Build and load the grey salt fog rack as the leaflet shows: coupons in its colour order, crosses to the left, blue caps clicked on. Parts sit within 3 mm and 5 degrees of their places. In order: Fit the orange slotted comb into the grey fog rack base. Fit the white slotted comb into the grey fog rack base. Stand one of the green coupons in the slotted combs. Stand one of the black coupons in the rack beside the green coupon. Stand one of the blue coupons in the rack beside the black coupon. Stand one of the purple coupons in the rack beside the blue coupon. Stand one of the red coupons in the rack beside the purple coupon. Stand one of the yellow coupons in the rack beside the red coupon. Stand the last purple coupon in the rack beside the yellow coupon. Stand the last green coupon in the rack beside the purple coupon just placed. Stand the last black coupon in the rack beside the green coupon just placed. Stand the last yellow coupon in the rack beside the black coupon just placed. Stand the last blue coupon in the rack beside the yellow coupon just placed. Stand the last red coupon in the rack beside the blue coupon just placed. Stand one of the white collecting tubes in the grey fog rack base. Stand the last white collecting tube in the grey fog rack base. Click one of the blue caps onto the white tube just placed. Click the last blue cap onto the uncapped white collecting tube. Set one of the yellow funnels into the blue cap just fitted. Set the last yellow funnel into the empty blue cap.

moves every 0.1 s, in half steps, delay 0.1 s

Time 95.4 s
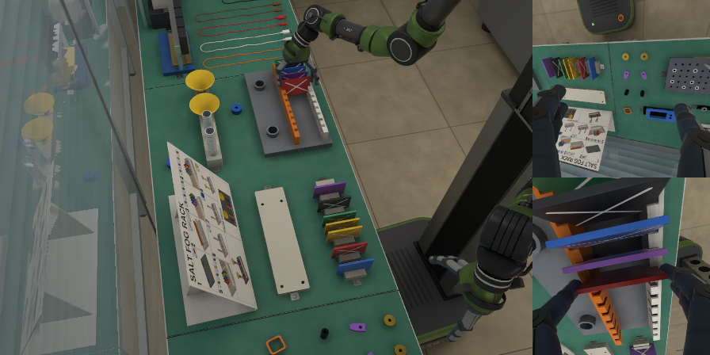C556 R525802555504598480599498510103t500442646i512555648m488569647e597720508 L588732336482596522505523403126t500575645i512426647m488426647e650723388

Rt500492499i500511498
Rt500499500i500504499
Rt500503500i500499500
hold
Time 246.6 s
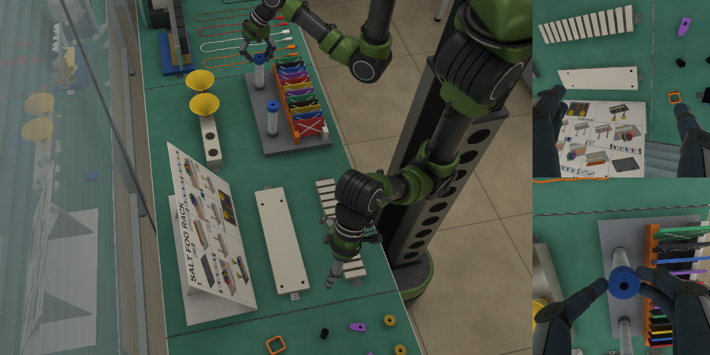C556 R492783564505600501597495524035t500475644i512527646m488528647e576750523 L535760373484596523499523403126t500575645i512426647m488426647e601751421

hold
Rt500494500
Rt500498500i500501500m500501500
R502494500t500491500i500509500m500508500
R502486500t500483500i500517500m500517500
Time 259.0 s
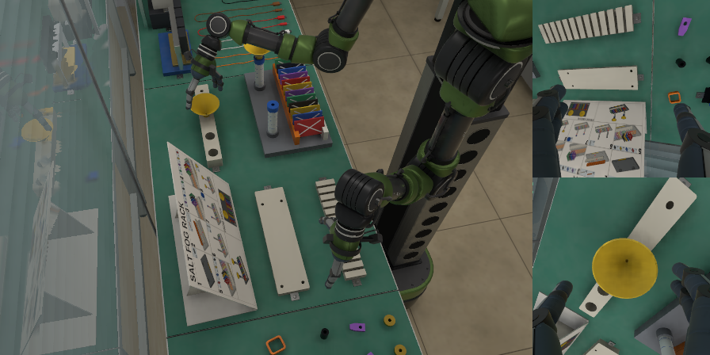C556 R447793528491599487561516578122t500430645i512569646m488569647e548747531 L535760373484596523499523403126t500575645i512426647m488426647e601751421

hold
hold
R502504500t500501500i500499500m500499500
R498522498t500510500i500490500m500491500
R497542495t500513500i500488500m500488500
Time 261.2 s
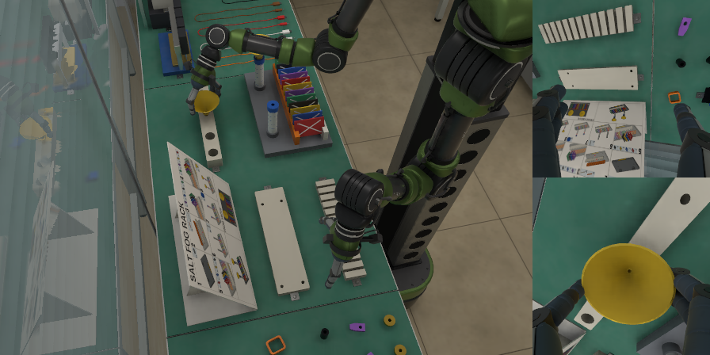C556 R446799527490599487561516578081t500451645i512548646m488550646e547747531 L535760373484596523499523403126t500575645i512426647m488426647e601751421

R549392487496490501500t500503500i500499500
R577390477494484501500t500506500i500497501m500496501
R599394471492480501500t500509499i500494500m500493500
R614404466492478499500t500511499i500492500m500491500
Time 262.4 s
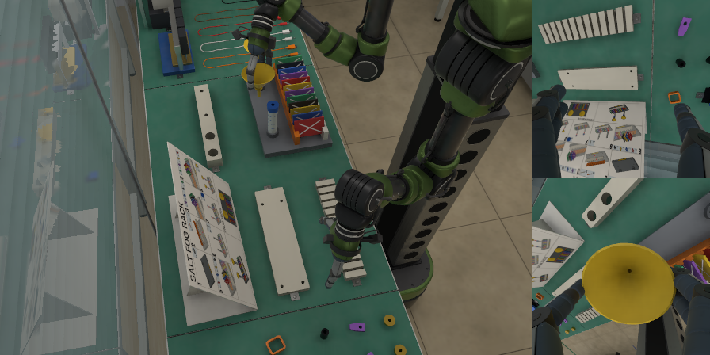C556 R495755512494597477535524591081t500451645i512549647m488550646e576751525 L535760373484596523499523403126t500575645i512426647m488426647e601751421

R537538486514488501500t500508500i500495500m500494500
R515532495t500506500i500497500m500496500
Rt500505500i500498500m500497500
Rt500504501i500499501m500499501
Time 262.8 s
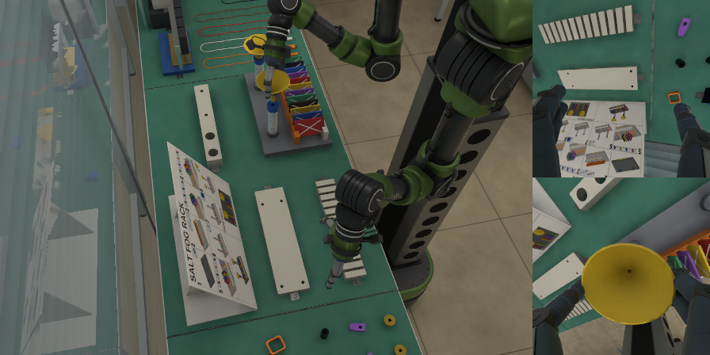C556 R503760509496599485527516595080t500451645i512548646m488549646e586750524 L535760373484596523499523403126t500575645i512426647m488426647e601751421

Rt500503501
Rt500503500
Rt500504500i500496500m500496500
Rt500508500i500494500m500494500
R502502500t500511500i500492500m500492500
R502504500498500502500
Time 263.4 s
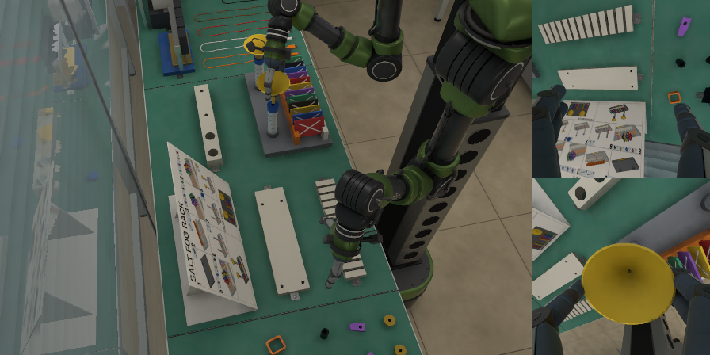C556 R503761509496599485527516595081t500451645i512548646m488550646e586749524 L535760373484596523499523403126t500575645i512426647m488426647e601751421

R502506500t500508500i500495501m500495501
R502504500t500506500i500497501m500497501
R502504500t500505500i500498501m500498501
R502504500t500504500i500498500
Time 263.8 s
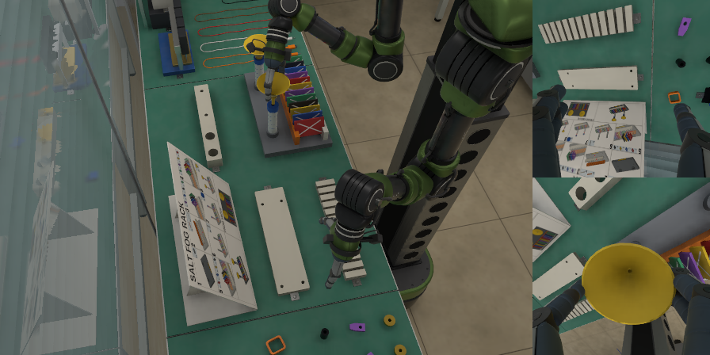C556 R503762508495599484527517595080t500451646i512548647m488550646e587749524 L535760373484596523499523403126t500575645i512426647m488426647e601751421

R502506500t500506500i500495500m500495500
Rt500510500i500492500m500492500
R502506500
R502506500i500495500m500494500
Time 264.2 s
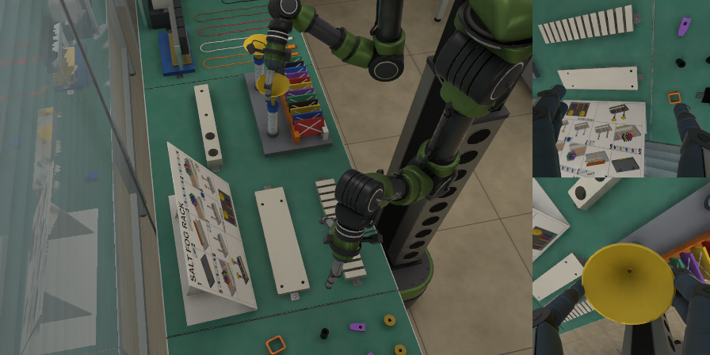C556 R503763508495599484527517595080t500451645i512548647m488549646e588749524 L535760373484596523499523403126t500575645i512426647m488426647e601751421

Rt500507500i500497501m500497501
Rt500505500i500498501m500498501
Rt500504500i500498500m500499501
Rt500505500i500496500m500497500
Rt500508500i500494500m500494500
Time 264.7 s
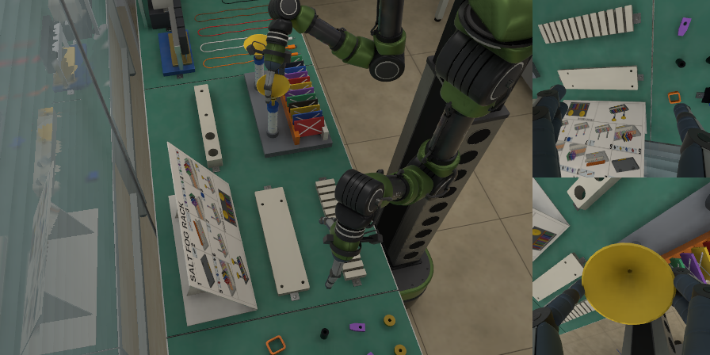C556 R503764508495599484527517595081t500451645i512549647m488550647e588749524 L535760373484596523499523403126t500575645i512426647m488426647e601751421

Rt500510500i500493500m500492500
R502508502i500494500m500494500
R502522502500500502500t500507500i500496501m500496501
R502532502t500505500i500498501m500498501
R504534501t500504500m500499501
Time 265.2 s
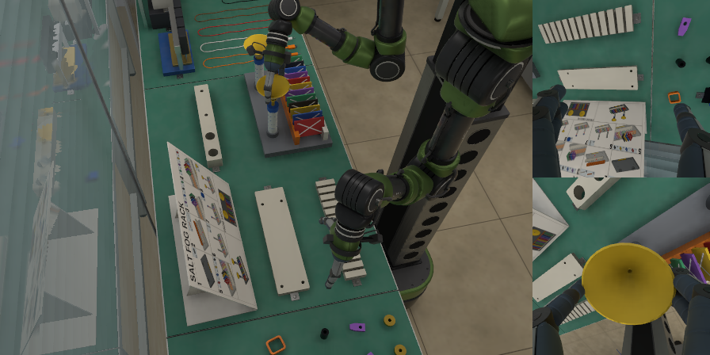C556 R503766508495599484527517595080t500451645i512548646m488549646e589749523 L535760373484596523499523403126t500575645i512426647m488426647e601751421

R504528501i500498500
R502520500t500507500i500494500m500494500
R502510500t500510500i500492500m500492500
Rm500492500
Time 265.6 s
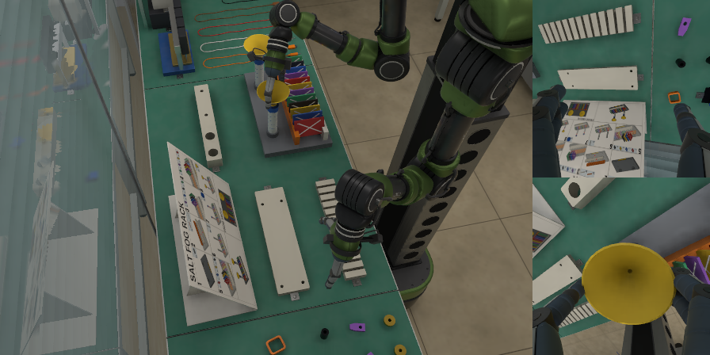C556 R503771509494599484527517595081t500451645i512548647m488550647e592748523 L535760373484596523499523403126t500575645i512426647m488426647e601751421

Rt500509500i500495501m500495501
R502500500t500507500i500497501m500497501
Rt500505500i500498500m500498500
Rt500504500i500498500m500498500
Ri500497500
R502500500t500501500i500499500m500499500
Rt500499500i500501500m500501500
R502502502t500498500i500502500m500502500
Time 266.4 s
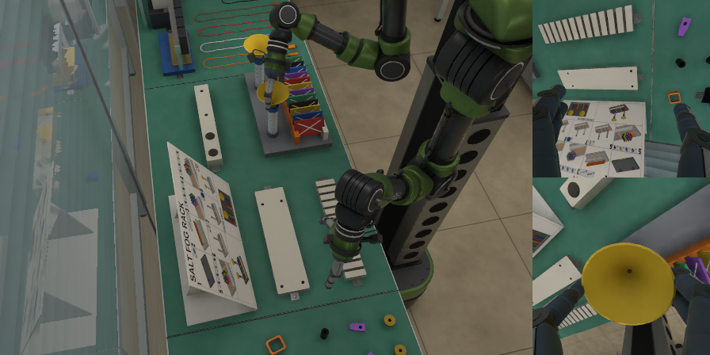C556 R503772508494598484527517595082t500450645i512549646m488550646e592748523 L535760373484596523499523403126t500575645i512426647m488426647e601751421

R503500505t500497500i500503500m500503500
Rt500496500i500504500m500504500
Rt500488500i500512500m500512500
R502500500t500483500i500517500m500516500
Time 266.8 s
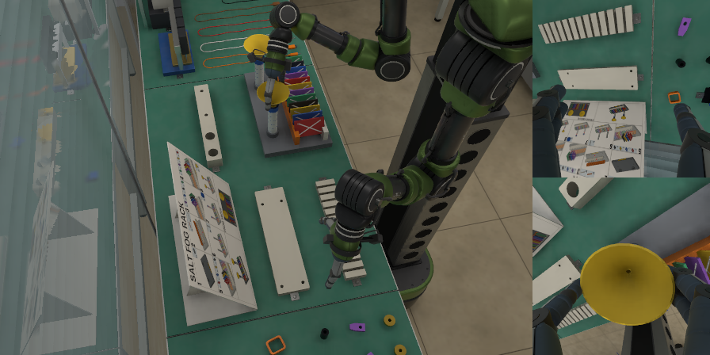C556 R504772509494598484527517595090t500446645i512553647m488554646e592748523 L535760373484596523499523403126t500575645i512426647m488426647e601751421

Ri500514500
hold
hold
R503478505
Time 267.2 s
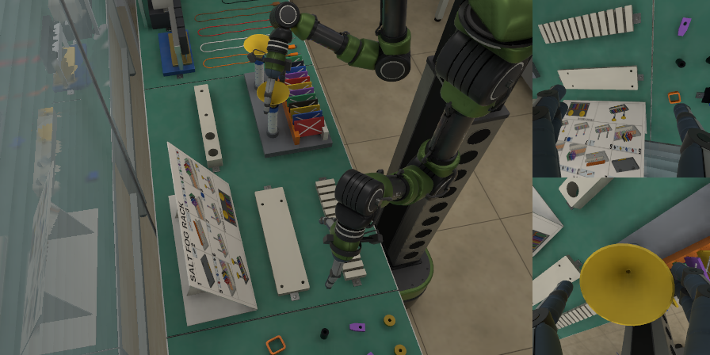C556 R504772509494599484527517595121t500430645i512569647m488569646e592748523 L535760373484596523499523403126t500575645i512426647m488426647e601751421

R503454509
R499430508
R489418502498498502500
R458418476496494501500
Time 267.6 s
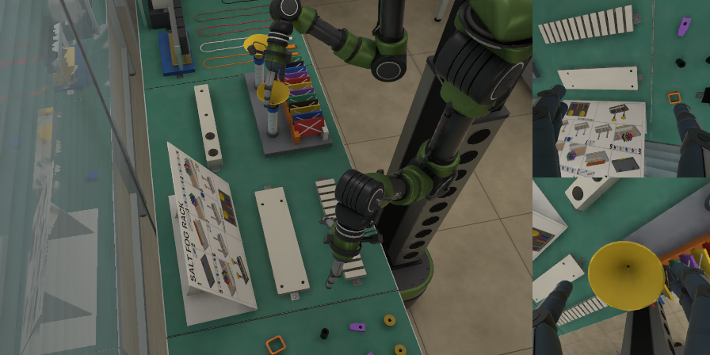C556 R503764510494598484527517595122t500430645i512569647m488569646e589749523 L535760373484596523499523403126t500575645i512426647m488426647e601751421

R424424450493490503500
R395436428494488501500
R383446418494486501500
R378454413494486499500
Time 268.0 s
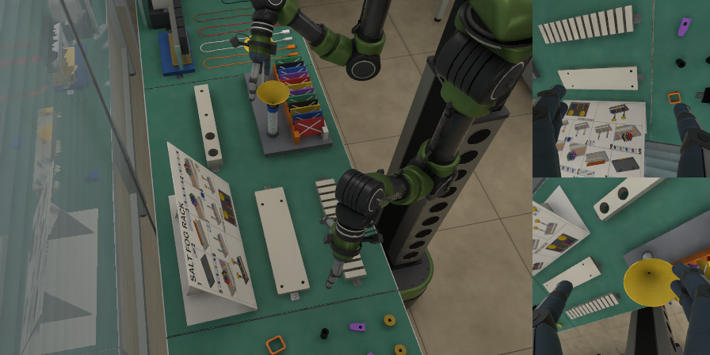C556 R490751501494598480521520596122t500430645i512569647m488569646e571751526 L535760373484596523499523403126t500575645i512426647m488426647e601751421

R378456413494488499500
R380456413496490499500
R385458416496490501500
R403466430
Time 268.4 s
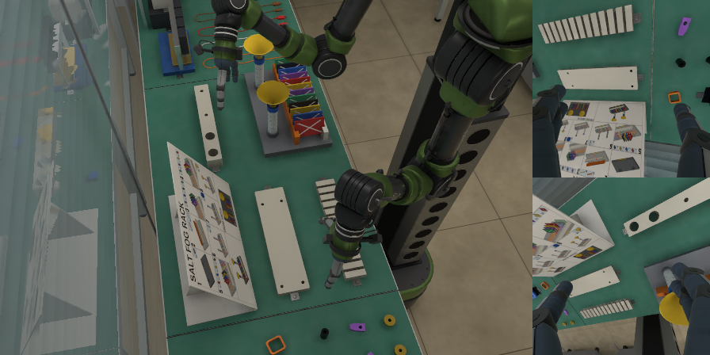C556 R468744486497597478514522596122t500430645i512569647m488569646e544746523 L535760373484596523499523403126t500575645i512426647m488426647e601751421

R426474448
R457484470
hold
R496496497
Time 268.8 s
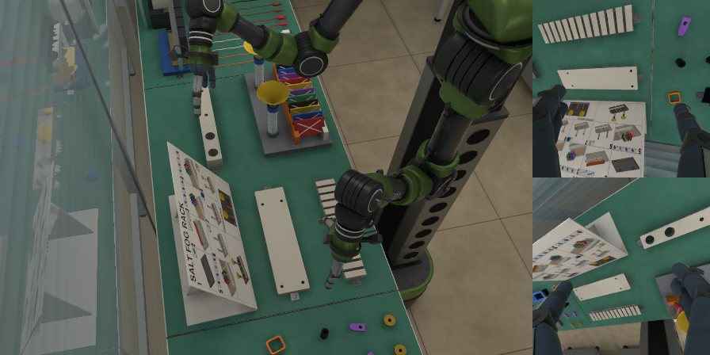C556 R456740477497597477512523597122t500430645i512569647m488569646e529740519 L535760373484596523499523403126t500575645i512426647m488426647e601751421

hold
hold
hold
hold
hold
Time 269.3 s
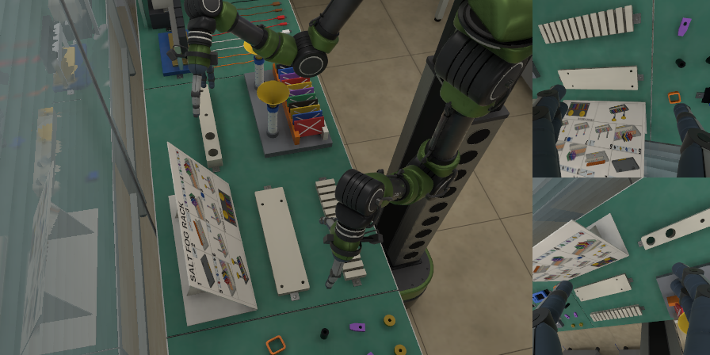C556 R456740477497597477512524596122t500430645i512569647m488569646e529740519 L535760373484596523499523403126t500575645i512426647m488426647e601751421

hold
hold
hold
hold
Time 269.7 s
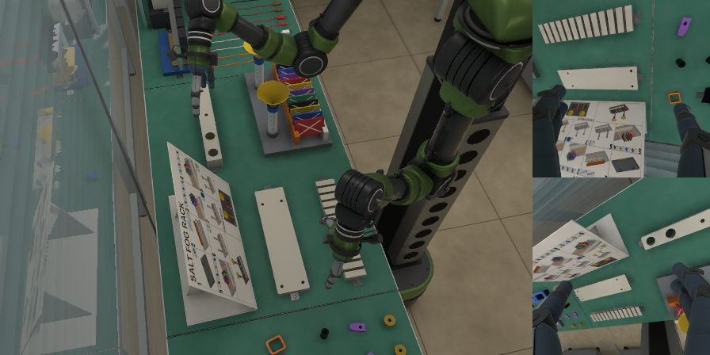C556 R456740477497597477512524596122t500430645i512569647m488569646e529740519 L535760373484596523499523403126t500575645i512426647m488426647e601751421

hold
hold
hold
hold
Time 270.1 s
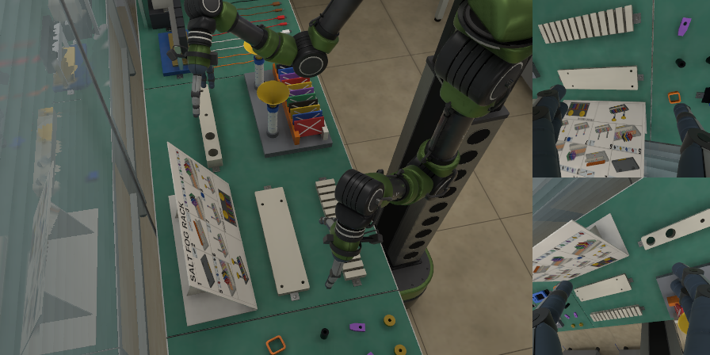C556 R456740477497597477512524596122t500430645i512569647m488569646e529740519 L535760373484596523499523403126t500575645i512426647m488426647e601751421

done
